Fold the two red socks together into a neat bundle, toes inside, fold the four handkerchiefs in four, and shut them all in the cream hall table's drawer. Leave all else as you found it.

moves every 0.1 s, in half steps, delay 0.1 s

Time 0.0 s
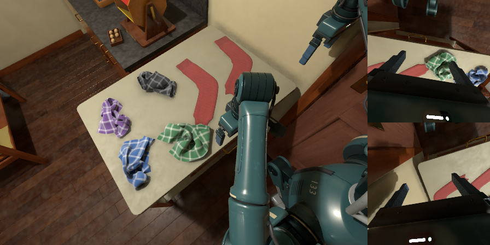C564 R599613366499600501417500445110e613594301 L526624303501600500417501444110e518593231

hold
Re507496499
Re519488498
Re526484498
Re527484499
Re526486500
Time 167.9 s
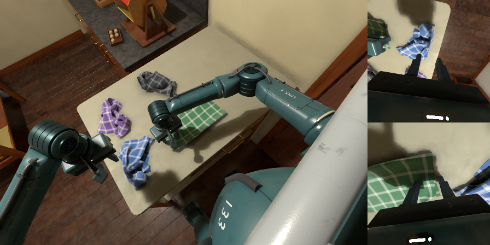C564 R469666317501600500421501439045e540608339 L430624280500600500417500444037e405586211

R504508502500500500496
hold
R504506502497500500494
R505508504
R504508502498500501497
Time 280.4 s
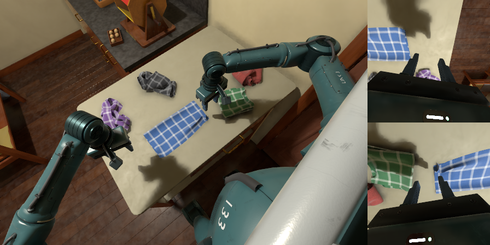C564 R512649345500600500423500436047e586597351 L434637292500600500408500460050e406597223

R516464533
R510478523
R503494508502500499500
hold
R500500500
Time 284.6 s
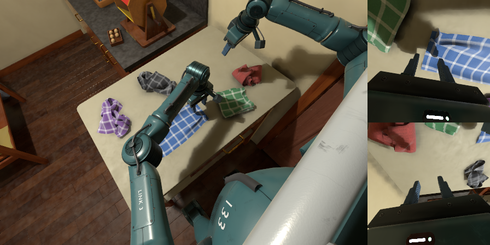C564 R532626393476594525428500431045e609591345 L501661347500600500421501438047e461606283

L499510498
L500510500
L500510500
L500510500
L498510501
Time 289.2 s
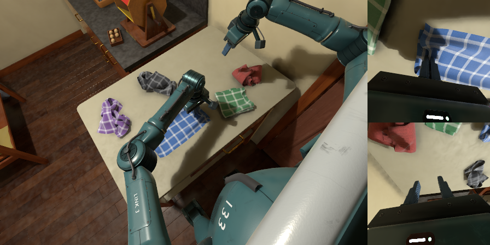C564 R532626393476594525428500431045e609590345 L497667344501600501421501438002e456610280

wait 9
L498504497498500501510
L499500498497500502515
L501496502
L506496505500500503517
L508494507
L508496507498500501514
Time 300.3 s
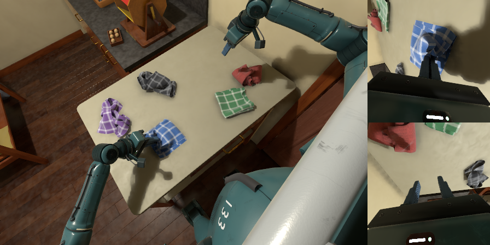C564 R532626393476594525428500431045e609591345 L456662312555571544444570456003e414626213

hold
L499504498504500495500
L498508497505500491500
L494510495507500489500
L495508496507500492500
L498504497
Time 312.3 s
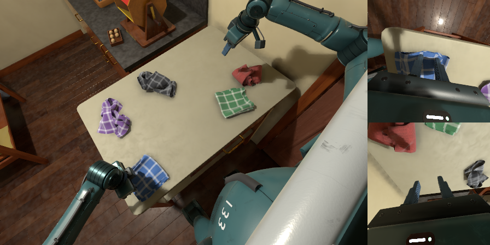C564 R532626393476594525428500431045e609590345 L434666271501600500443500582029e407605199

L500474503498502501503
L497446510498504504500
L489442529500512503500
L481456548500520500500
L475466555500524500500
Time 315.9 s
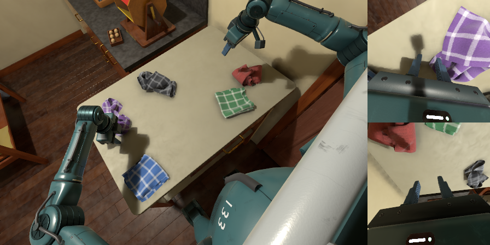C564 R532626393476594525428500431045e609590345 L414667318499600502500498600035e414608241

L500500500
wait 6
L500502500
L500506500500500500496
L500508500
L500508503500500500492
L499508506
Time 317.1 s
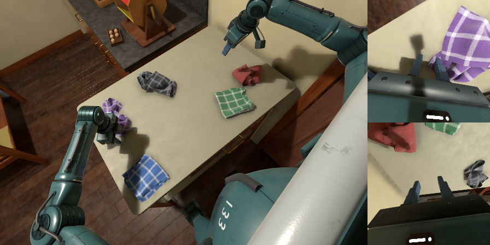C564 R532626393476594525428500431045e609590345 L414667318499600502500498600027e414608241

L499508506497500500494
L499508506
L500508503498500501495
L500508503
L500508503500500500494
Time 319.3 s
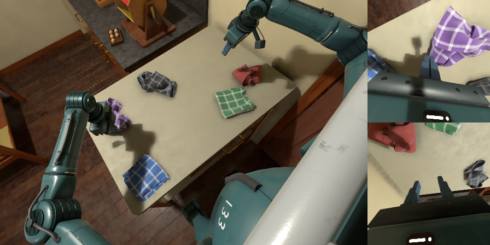C564 R532626393476594525428500431045e609590345 L415651321501600503493497600002e414603244

L509424505508486497500
L508424504508486497500
L510426503508486494500e494464499
L514424505507486492500e497466500
L520426502507488492500e500474503
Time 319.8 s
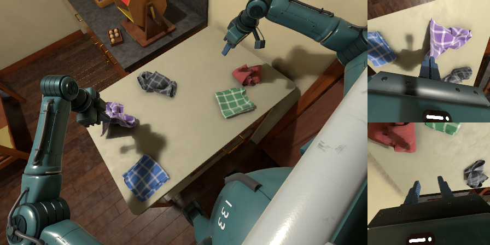C564 R532626393476594525428500431045e609591345 L417630322504599510480492598002e413595244

L524428499508488491500e498476501
L526428498508486491500
L524430499507486489500
L528428501507486489500
L528428501507486489500e502466499
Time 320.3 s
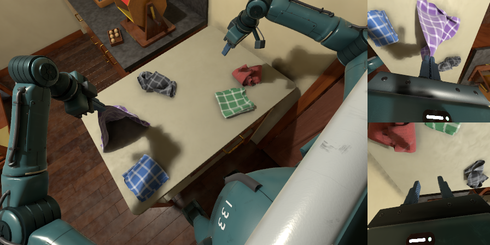C564 R532626393476594525428500431045e609590345 L424610322511598517467487593002e412588244

L534434499508488491500e499458493
L540440496507490489500e501466494
L552444495507490489500
L558448496507490489500
L560450496507492489500
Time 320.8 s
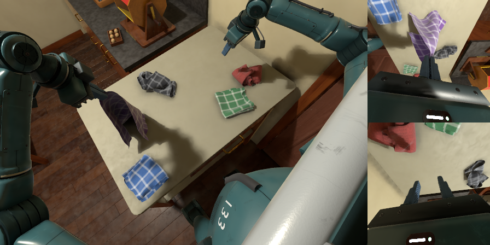C564 R532626393476594525428500431045e609591345 L435594322517595525455485588002e413580243

L560450496506492488500
L560452496506492488500
L565456495506492488500
L568470493506494488500
L568484493504496489500
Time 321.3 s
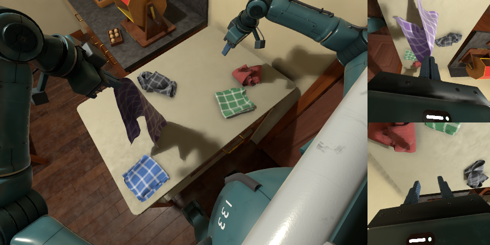C564 R532626393476594525428500431045e609591345 L452581320524592532447485583002e415576246

L545496496502498493500
hold
L500500500500500497500
hold
hold
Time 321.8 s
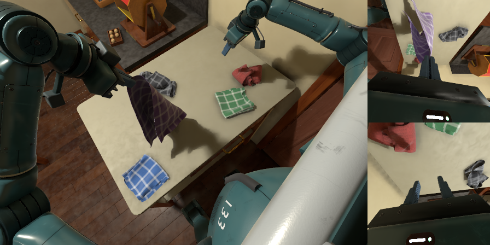C564 R531626393476594525428500431045e609591345 L459580320528590534445486582002e416576247

hold
hold
hold
hold
hold
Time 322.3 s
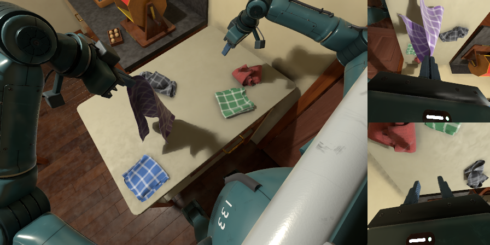C564 R532626393476594525428500431045e609591345 L459580320528590534445486582002e416576247

hold
hold
hold
hold
hold
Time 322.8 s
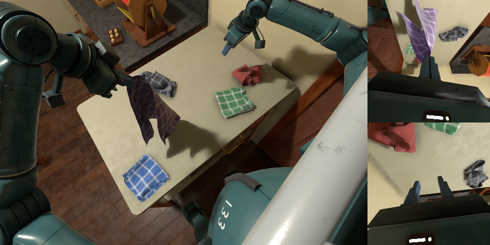C564 R532626393476594525428500431045e609591345 L459580320528590534445486582002e416576247

hold
hold
hold
hold
hold
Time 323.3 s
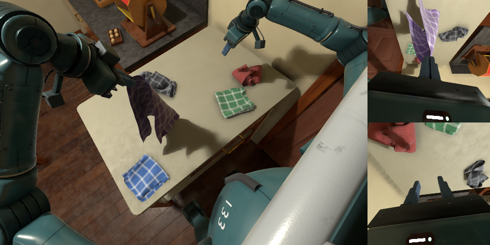C564 R532626393476594525428500431045e609591345 L459580320528590534445486582002e416576247

hold
hold
hold
hold
hold
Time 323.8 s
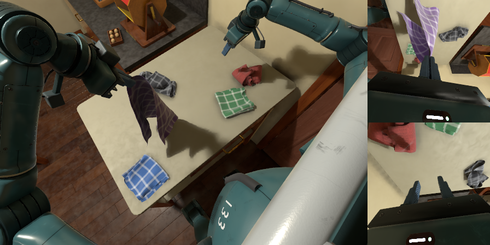C564 R532626393476594525428500431045e609591345 L459580320528590534445486582002e416576247

hold
hold
hold
hold
hold
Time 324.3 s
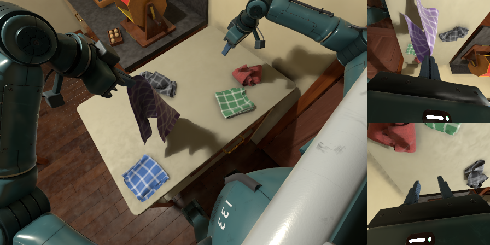C564 R532626393476594525428500431045e609591345 L459580320528590534445486582002e416576247

hold
hold
hold
hold
hold
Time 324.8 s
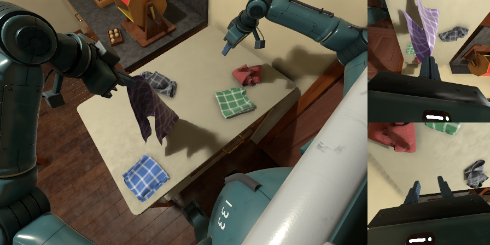C564 R532626393476594525428500431045e609591345 L459580320528590534445486582002e416576247

hold
hold
hold
hold
hold
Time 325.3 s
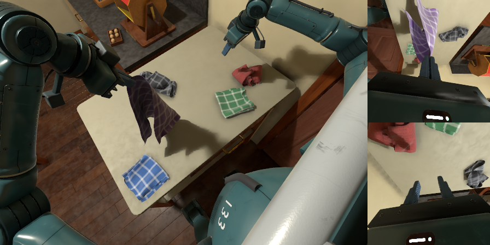C564 R532626393476594525428500431045e609591345 L459580320528590534445486582002e416576247

hold
hold
hold
hold
hold
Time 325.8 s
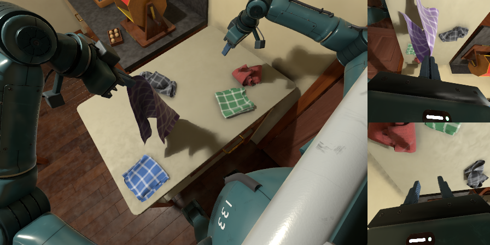C564 R532626393476594525428500431045e609591345 L459580320528590534445486582002e416576247

hold
hold
hold
hold
hold
hold
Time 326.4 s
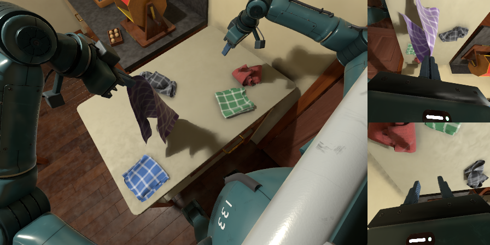C564 R532626393476594525428500431045e609591345 L459580320528590534445486582002e416576247

hold
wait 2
R493498488502494503500 L496500501500488500500e497494492
R484496477505488506500 L491498502502476499500
R482494471506486508500 L490498500502472499500
R482496471506486508500 L488500501500472497500
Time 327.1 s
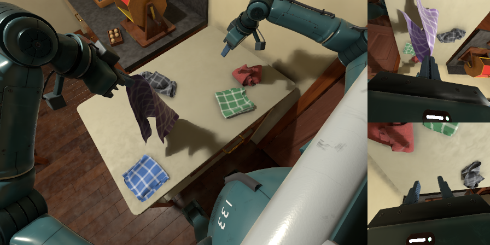C564 R530626391473593525431500428045e610591344 L458580320525590537438486577002e415575246

R481496472505486506500 L488498501500472497500
R481496472505486506497 L487498500500472497500
R481494469506486508497 L487498500502472499500
R482494471506486508500 L490498500502474499500
R482496471505486506500 L490498500500474497500
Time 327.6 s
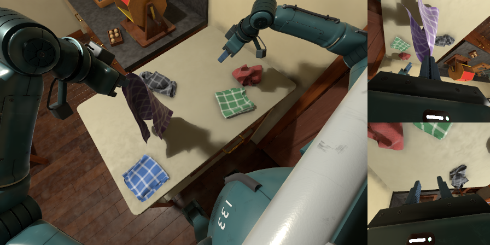C564 R525625383464589526441500419042e613592343 L455579320516589543420487558002e414574244

R481496472505486506500 L487498500500472497500
R478496472505486509500 L486498501500472497500e498488491
R477498470503486510500 L486500501500472497500
R474498470502484509500 L486500501501470494500
R474498470503484508500 L486500501501470494500
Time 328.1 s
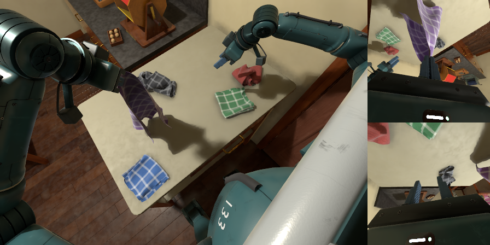C564 R519624375454585525452500412042e615592341 L452579320507589546407489535002e414572242

R473498468505484509500 L484500502502472496500
R475498468503484510497 L487500503500472497500
R475498471502486509500 L487500503499472496500
R474498470503486508500 L486500501501472494500
R474498470505484509500 L483498501501470494500
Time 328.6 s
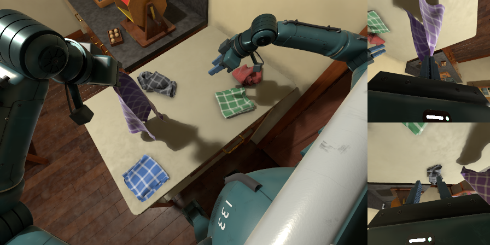C564 R512623367444580520465499406039e615594341 L448579321498589546401493509002e414571242

R475498468503484510500 L486498501501470494500
R475498468502484509500 L487500503500472497500
R474498470503484508500e495496504 L486500501500472497500
R473500468502486509500e495498504 L486500501501470494500e504490502
R474498470500486510500 L488500501499470493500e505488504
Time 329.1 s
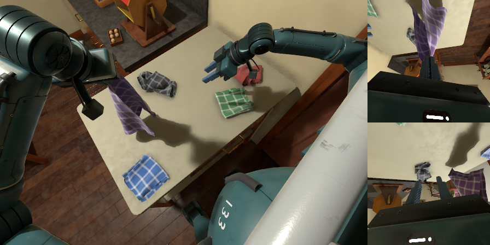C564 R505623358435575513480500402039e614594342 L444579321488589545402496481002e414569242

R475500468500486510500 L491500502498472494500e506488505
R474500470502486509497 L491500502498472494500e507484502
R473500468502486509500 L491500502499472493500e507482502
R474500470500486510500 L491500502499472493500e507478499
R474500470500486510500 L491500502499472493500e507482502
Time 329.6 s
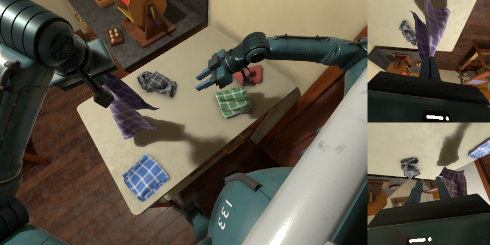C564 R498623350428569505493500400036e612596343 L441579321482590540411502455002e416565243

R475500468500486510500 L491498502499472493500e508484504
R475500468500486510500 L491500502499470493500e510482503
R477500470499488508500 L491500502498472494500e510480503
R485498481501492504500 L496500501499484496500e506486501
hold
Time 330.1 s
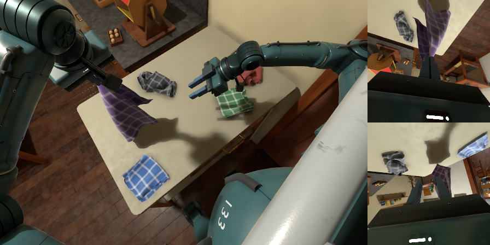C564 R491623341422562496505500400036e609599344 L439579322477592533426506433002e418560243

hold
hold
hold
hold
hold
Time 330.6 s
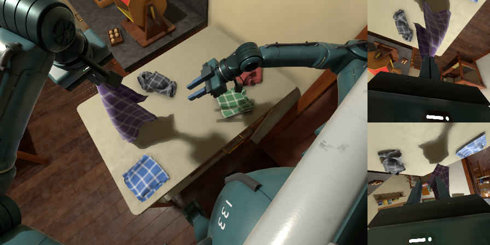C564 R491623340422562495507500400036e608599344 L438579322478592532428507431002e418560243

hold
hold
hold
hold
hold
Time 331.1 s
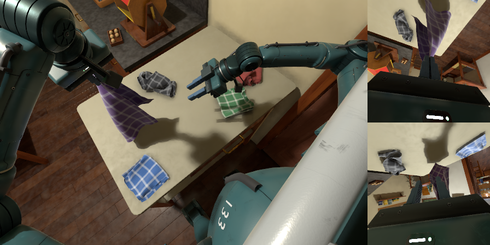C564 R491623341422562495507500400036e608599344 L438579322478592532428507431002e418560243

hold
hold
hold
hold
hold
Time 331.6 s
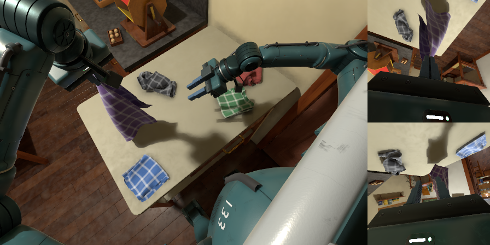C564 R491623341422562495507500400036e608599344 L438579322478592532428507431002e418560243

hold
hold
hold
hold
hold
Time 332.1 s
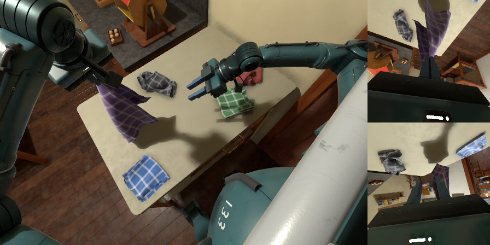C564 R491623341422562495507500400036e608599344 L438579322478592532428507431002e418560243

hold
hold
hold
hold
hold
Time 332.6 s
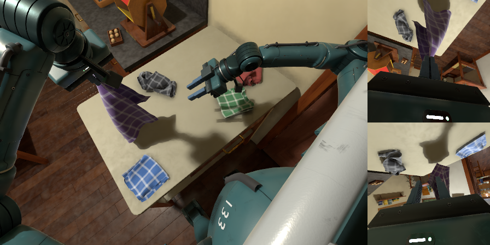C564 R491623341422562495507500400036e608599344 L438579322478592532428507431002e418560243

hold
hold
hold
hold
hold
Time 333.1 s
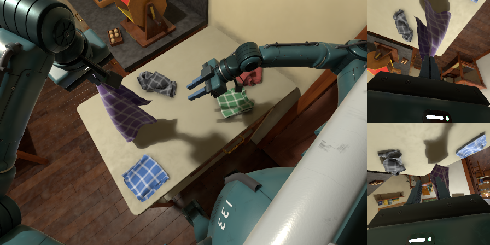C564 R491623341422562495507500400036e608599344 L438579322478592532428507431002e418560243

hold
hold
hold
hold
hold
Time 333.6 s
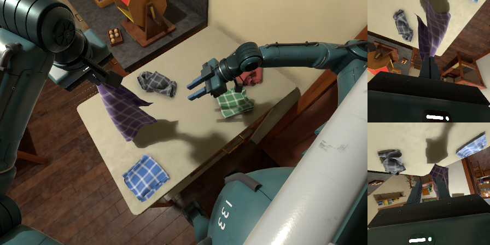C564 R491623341422562495507500400036e608599344 L438579322478592532428507431002e418560243

hold
hold
hold
hold
hold
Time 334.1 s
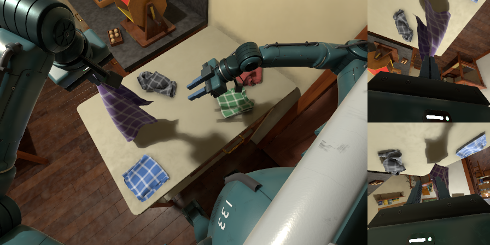C564 R491623341422562495507500400036e608599344 L438579322478592532428507431002e418560243

hold
hold
hold
hold
hold
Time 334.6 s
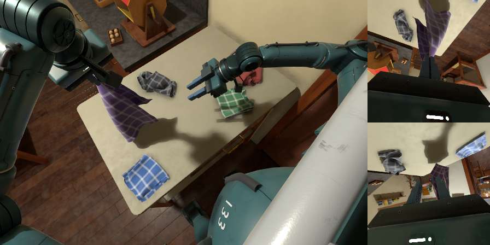C564 R491623341422562495507500400036e608599344 L438579322478592532428507431002e418560243

hold
hold
hold
hold
hold
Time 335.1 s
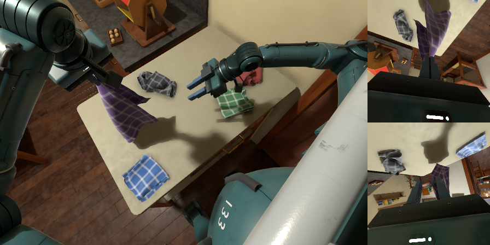C564 R491623341422562495507500400036e608599344 L438579322478592532428507431002e418560243

R480498503504490505500
R462496507507480509497
R453496508506476511500
R455496507506476511500
R455496507509476511500
